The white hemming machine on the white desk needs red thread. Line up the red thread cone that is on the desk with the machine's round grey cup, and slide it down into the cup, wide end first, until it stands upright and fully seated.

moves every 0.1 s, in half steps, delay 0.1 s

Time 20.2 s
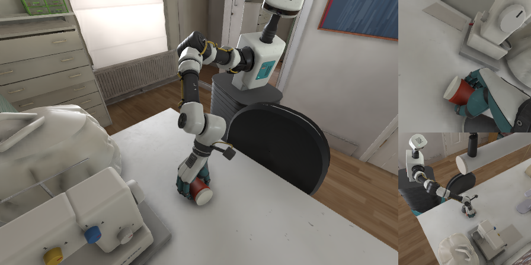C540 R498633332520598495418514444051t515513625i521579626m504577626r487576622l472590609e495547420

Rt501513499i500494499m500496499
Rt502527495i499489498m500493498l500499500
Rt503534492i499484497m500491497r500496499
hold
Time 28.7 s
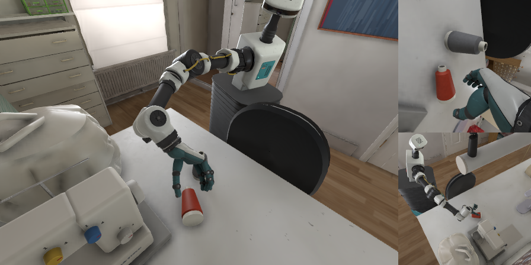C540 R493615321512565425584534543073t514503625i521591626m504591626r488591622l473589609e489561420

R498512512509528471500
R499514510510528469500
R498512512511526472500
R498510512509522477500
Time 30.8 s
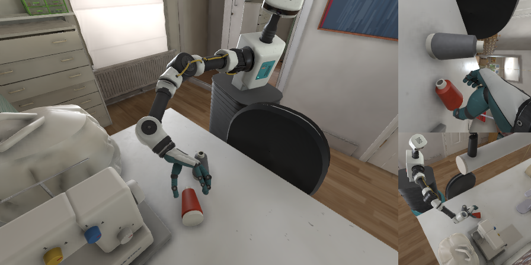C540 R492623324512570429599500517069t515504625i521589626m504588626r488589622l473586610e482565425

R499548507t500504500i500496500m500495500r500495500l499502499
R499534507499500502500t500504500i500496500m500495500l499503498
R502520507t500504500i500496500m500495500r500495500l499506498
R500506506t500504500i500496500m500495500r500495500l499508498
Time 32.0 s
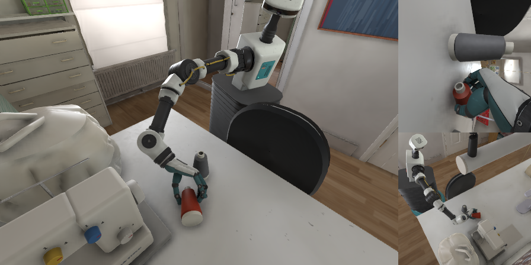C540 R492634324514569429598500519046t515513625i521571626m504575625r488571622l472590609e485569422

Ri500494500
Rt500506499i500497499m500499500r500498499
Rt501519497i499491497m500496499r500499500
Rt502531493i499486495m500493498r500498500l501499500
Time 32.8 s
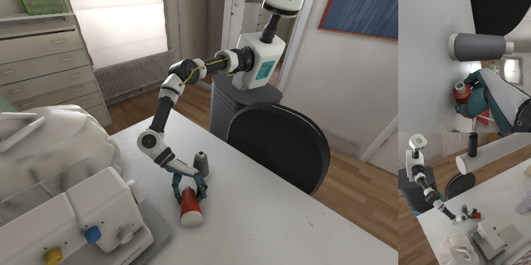C540 R492634324514569429598500519040t516516624i521569625m504573625r487571621l472589609e485569422

R502488504
R500474503l500501500
R500454500
R498432499499500504500
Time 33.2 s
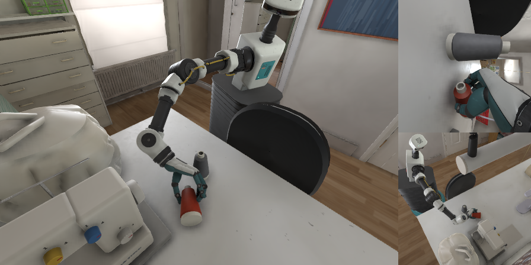C540 R491632324513569429598500519040t516516624i521569626m503573625r487570621l472588610e484569422

R497422503500494513500
R495424509499486523500
R492438512498480530500
R490450512500480534500t500531492r501496499
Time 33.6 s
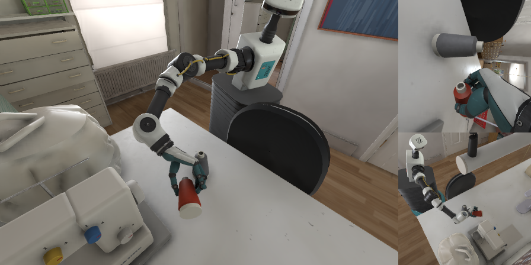C540 R490619324510570429597510524040t516516624i521569626m503573625r487570621l472588610e484565424

R486460514500480537500
R484466515501480535500
R483472517501480535500
R483474517501480535500
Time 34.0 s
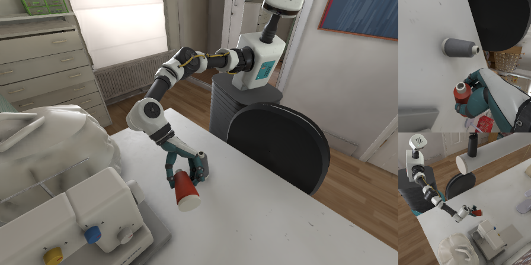C540 R487612326503572431587532537040t516516624i521569626m503573625r488570621l472588610e485560423

R482478518501480535500
R483478517504480535500
R483480517504482535500
R483482517506480536500
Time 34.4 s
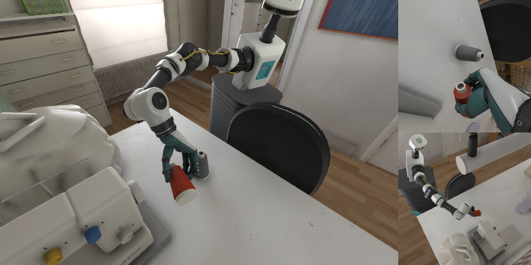C540 R482609328495573432572550548040t516516624i521569626m503573625r488570621l473588610e487556423

R483484517507480535500
R483482517507480535500
R481482516506480534500
R481480516507480535500
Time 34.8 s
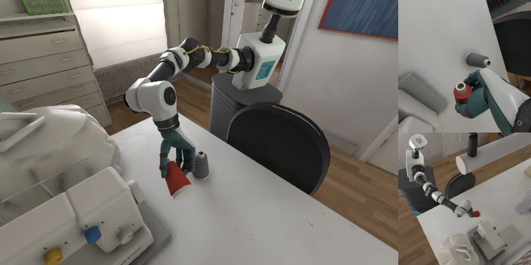C540 R478606330487574434551562559040t515516624i521569626m503573625r488570621l473588610e490552422

R481482516508480533500
R483482514510480535500
R483482514508480533500
R481482516510480535500
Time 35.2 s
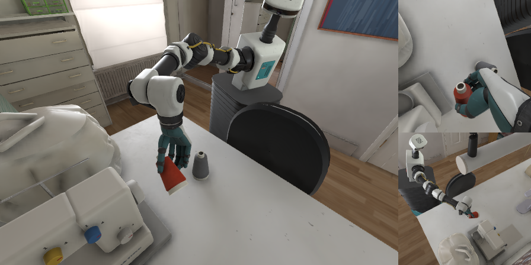C540 R474604332479574435527568568040t515516624i521569626m503573625r488570621l473588610e492548422

R481480516511480533500
R481480516511482533500
R480482514512482532500
R480482514512480532500
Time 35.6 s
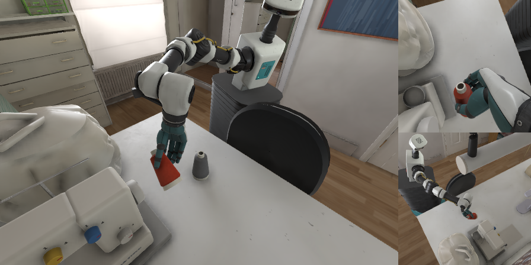C540 R470601334472573437503566575040t515516624i521569626m503573625r488570621l473588610e494545422

R480482514514480533500
R481480513514480533500
R480480512514480533500
R480480512515480531500
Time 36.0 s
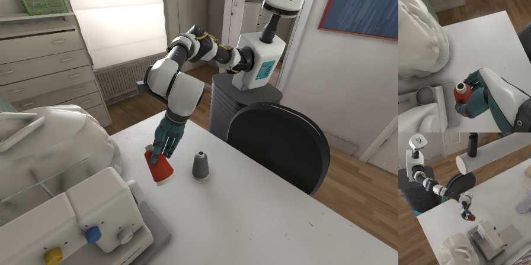C540 R465598336464572440479556580040t515516624i521569626m503573625r488570621l473588610e496542422

R478480513515480531500
R480480512515482531500
R480480512517482530500
R480480512518482531500
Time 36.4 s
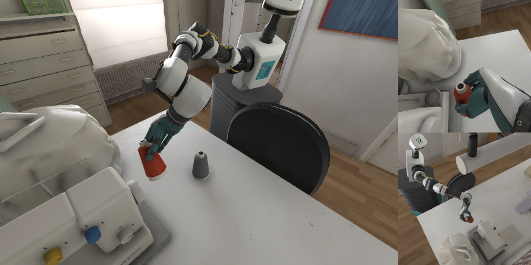C540 R461595338457569442458541581040t515516624i521569626m503573625r488570621l473588610e497540422

R480478512518482531500
R481478510518480531500
R481476507518480531500
R481476507518482531500
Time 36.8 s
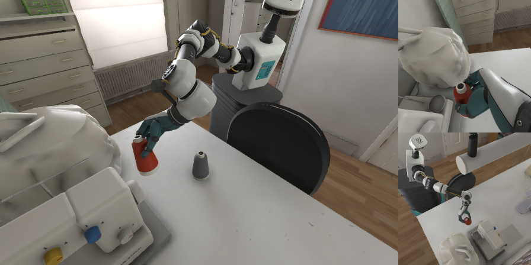C540 R456591339451567445441521578040t515516624i521569626m503573625r488570621l473588610e498539423

R485478505515484529500
R489480504512488523500
R493486505508492515500
hold
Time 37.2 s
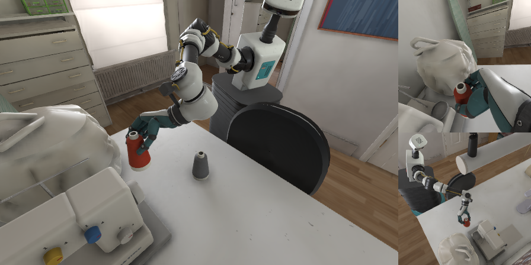C540 R453588340445563446431502572040t515516624i521569626m503573625r488570621l473588610e498538423

hold
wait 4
R500494503
R500496503
hold
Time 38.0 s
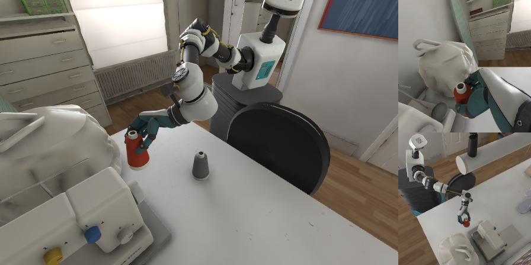C540 R453588340444563446430500572040t515516624i521569626m503573625r488570621l473588610e498538423

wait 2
R494496492502490501500
R485498477502482501500
R476500464502470504500
R471502457502464504500t500531492m501491497r500496499
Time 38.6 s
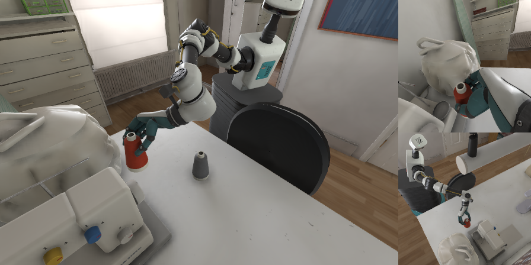C540 R451588337447563443427499568040t515516624i521569626m503573625r488570621l473588610e497538423

R468502454503460505500
R468500457503460505500
R470500461502458507500
R470500464500458506500
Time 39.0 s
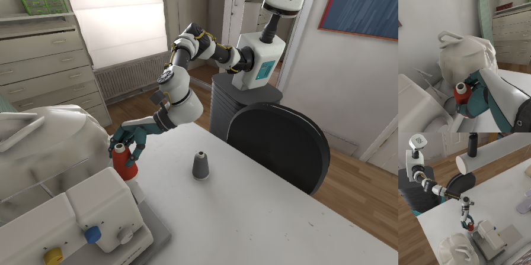C540 R446590328460563434412495548040t514516624i521569625m504573625r487571621l472588610e493542424

R472500468500458506500
R475500471500458506500
R477500475500458506500
R478500476502458507500
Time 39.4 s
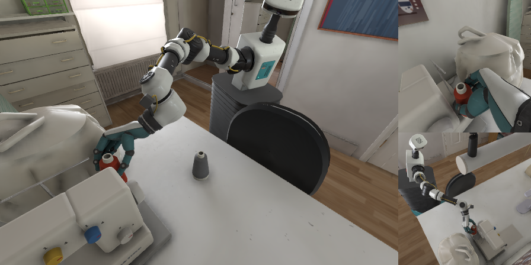C540 R441591320478563426403492522040t514516624i521569625m504573625r487571621l472588610e487546428

R481500479502460507500
R484500481502460507500t502531492
R486500486502462504500
R488498490502464504500
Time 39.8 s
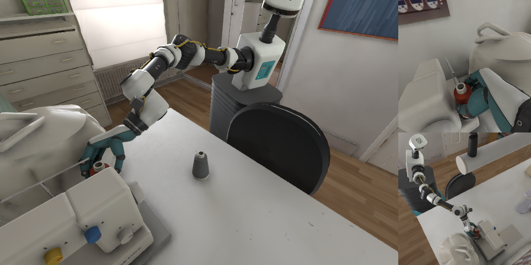C540 R437592314496564423401487494040t514516624i521569625m504573625r487571621l472588610e482552430

R491496492500468506500
R495496496500472506500
R497496497500476506500
R497494500500482503500
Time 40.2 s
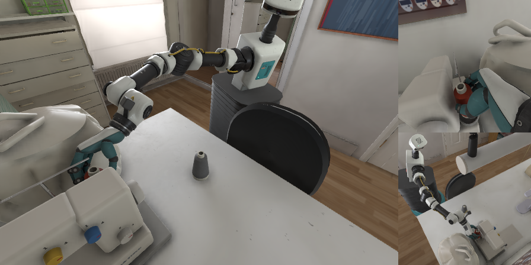C540 R436593312511565425405485473040t514516624i521569625m504573625r487571621l472588610e480559430

R500494503500486503500
R503494505499492502500
hold
hold
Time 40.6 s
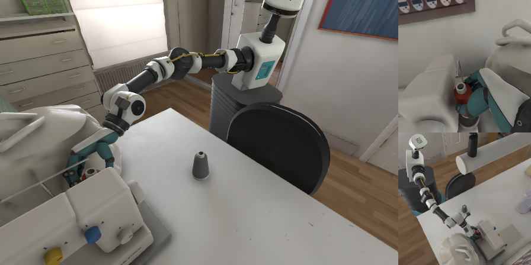C540 R435592310517566427408483464040t514516624i521569625m504573625r487571621l472588610e479563430

Rt503531492
hold
hold
hold
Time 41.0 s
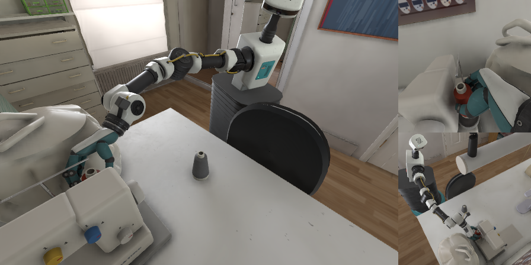C540 R435592310517566427409483463040t515516624i521569625m504573625r487570621l472588610e479563430

R505496510
R511504512495500496500
R515510513492500494500
R517514511
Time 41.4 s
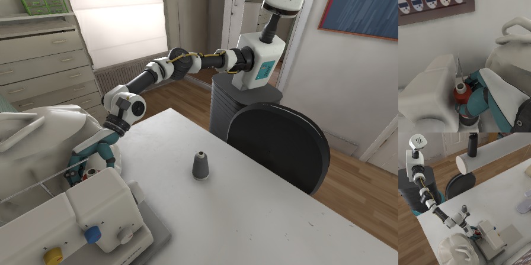C540 R435594311518564426408484464040t515516624i521569625m504573625r487570621l472588610e478563430

R512510508497498497500
R511506509
R511502509
R514498512501500498500
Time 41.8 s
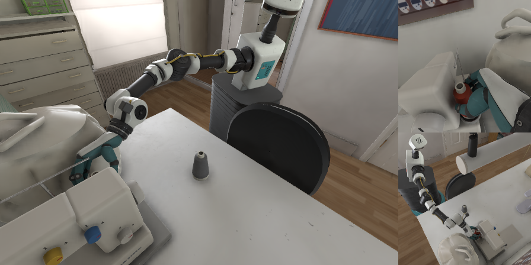C540 R436596311520563425408485463040t515516624i521569626m504573625r487570621l472588610e477564432

R514498514
R515500513504500495500
R514502512507500495500
R512502508507500495500
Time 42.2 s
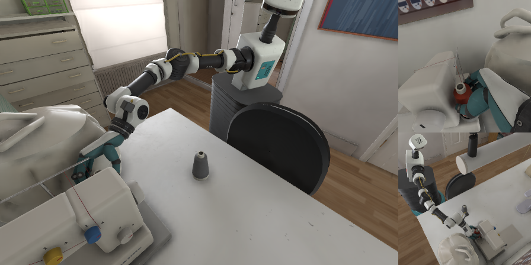C540 R437596312520563425408486464040t514516624i521569626m504573625r487571621l472588610e476564433

R510504506507500495500
R505508510
R500510513502498494500
R497510516501498493500
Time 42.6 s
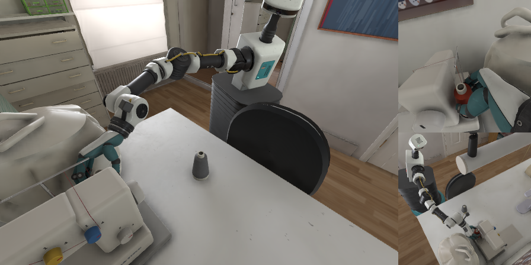C540 R437597312520565427408488464040t514516624i521569625m504574625r487571621l472588610e477563432

R499512517
R501512514
R503512508t504531492m500490497
R507510504505500497500
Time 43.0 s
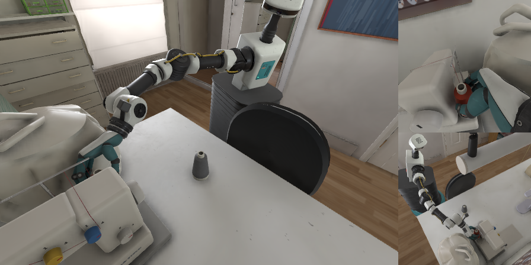C540 R436597313522564427408489463040t515516624i521569626m504573625r487571621l472588610e476565433

R511510499507500498500
R509512502505498497500
R503512508504500495500
R502510513504502493500
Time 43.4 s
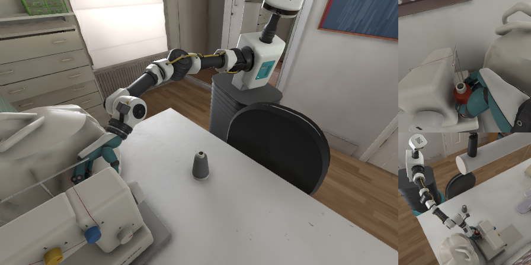C540 R436598312522566428408490463040t516516624i521569626m504573625r487570621l472588610e478564431

R501514511506508492500
R501520508509514489500
R502528504512518486500
R499536502513514485500
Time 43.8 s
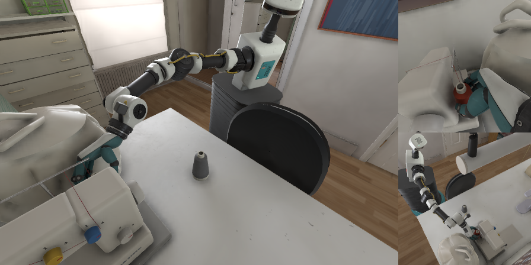C540 R436598312520567428405494468040t515516624i522569626m505574625r487571621l472588610e479563429

R498542499514506486500t503532492i498481494m500491498r500497500
R501544496512492492500
R505544494510482498500
R510542495507482504500
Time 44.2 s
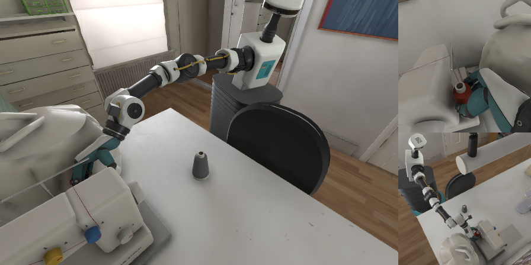C540 R435599311523568431405501469040t516517624i523569626m505574625r487571621l472588610e484566424

R511538496503486505500
R511526499500496503500
R509512502498506499500
R509504502
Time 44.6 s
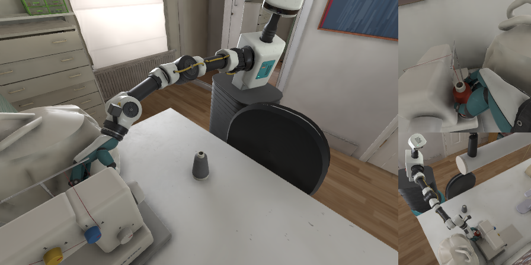C540 R435599311524568431407496464040t519516624i522570626m505573624r487570621l473588610e483568424

R506498505500502494500
R506498505
hold
hold
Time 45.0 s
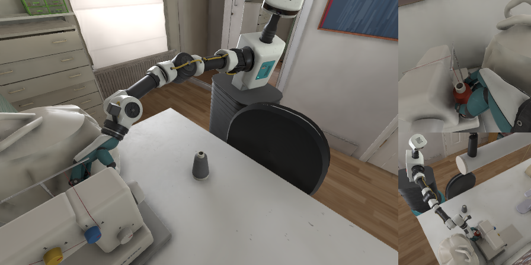C540 R435599311524568430406498466040t516516624i521569626m504573625r487570621l472588610e482566426

R503494505
Rt503531492m500491498r501496500
hold
R505494507
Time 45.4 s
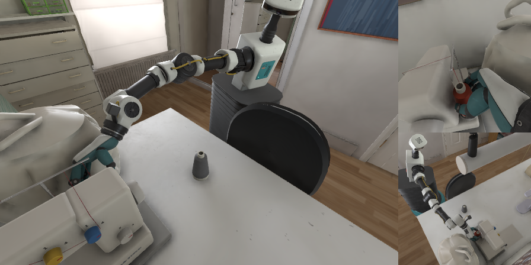C540 R435599311524568431406499466040t516516624i521569626m504573625r487570621l472588610e482566425

R503494508500500500500
hold
hold
hold
R503494508500500500500
